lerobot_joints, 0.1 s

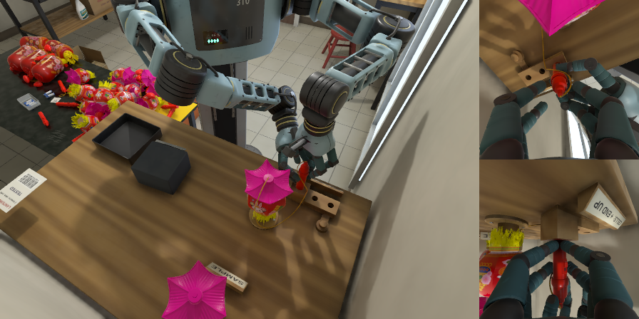R joints 85 -11 -121 92 25 -91 34, 488 95 874, 89 -3 -45, 4 100 0, 1, tips 19 -8 130, 19 10 130, -19 15 131, -19 -14 130. L joints 83 28 -83 90 -98 100 -99, 489 113 930, -3 11 -99, -94 -34 -1, 37, tips 18 27 131, 19 -27 131, -19 -26 131, -19 25 131. Torso joints 672. Base. Camera 849 -162 1465, -61 15 -78, 26 97 -1
{"right_j1.pos": 85.4, "right_j2.pos": -11.2, "right_j3.pos": -120.7, "right_j4.pos": 91.6, "right_j5.pos": 25.3, "right_j6.pos": -91.1, "right_j7.pos": 33.8, "right_grip.pos": 1, "right_thumb_x.pos": 19.0, "right_thumb_y.pos": -7.9, "right_thumb_z.pos": 130.0, "right_index_x.pos": 18.6, "right_index_y.pos": 9.7, "right_index_z.pos": 130.5, "right_middle_x.pos": -18.6, "right_middle_y.pos": 15.4, "right_middle_z.pos": 130.6, "right_ring_x.pos": -18.6, "right_ring_y.pos": -13.7, "right_ring_z.pos": 129.5, "left_j1.pos": 83.1, "left_j2.pos": 28.4, "left_j3.pos": -82.9, "left_j4.pos": 90.3, "left_j5.pos": -97.6, "left_j6.pos": 100.0, "left_j7.pos": -98.8, "left_grip.pos": 33, "left_thumb_x.pos": 18.3, "left_thumb_y.pos": 26.9, "left_thumb_z.pos": 131.1, "left_index_x.pos": 18.6, "left_index_y.pos": -26.6, "left_index_z.pos": 131.4, "left_middle_x.pos": -18.6, "left_middle_y.pos": -26.2, "left_middle_z.pos": 131.4, "left_ring_x.pos": -18.6, "left_ring_y.pos": 25.0, "left_ring_z.pos": 130.9, "t1.pos": 672.2, "forward.pos": 0.0, "left.pos": 0.0, "turn_left.pos": 0.0}

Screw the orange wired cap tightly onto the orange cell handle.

{"right_j1.pos": 85.3, "right_j2.pos": -11.2, "right_j3.pos": -120.9, "right_j4.pos": 91.2, "right_j5.pos": 24.8, "right_j6.pos": -90.8, "right_j7.pos": 34.2, "right_grip.pos": 0, "right_thumb_x.pos": 18.6, "right_thumb_y.pos": 24.6, "right_thumb_z.pos": 105.7, "right_index_x.pos": 18.6, "right_index_y.pos": -33.8, "right_index_z.pos": 90.2, "right_middle_x.pos": -18.6, "right_middle_y.pos": -29.8, "right_middle_z.pos": 92.5, "right_ring_x.pos": -18.6, "right_ring_y.pos": 28.8, "right_ring_z.pos": 93.9, "left_j1.pos": 82.8, "left_j2.pos": 28.3, "left_j3.pos": -82.5, "left_j4.pos": 90.0, "left_j5.pos": -97.1, "left_j6.pos": 100.3, "left_j7.pos": -93.0, "left_grip.pos": 34, "left_thumb_x.pos": 18.3, "left_thumb_y.pos": 27.4, "left_thumb_z.pos": 131.0, "left_index_x.pos": 18.6, "left_index_y.pos": -27.6, "left_index_z.pos": 131.4, "left_middle_x.pos": -18.6, "left_middle_y.pos": -27.0, "left_middle_z.pos": 131.3, "left_ring_x.pos": -18.6, "left_ring_y.pos": 30.4, "left_ring_z.pos": 131.7, "t1.pos": 672.1, "forward.pos": 0.0, "left.pos": 0.2, "turn_left.pos": 0.0}
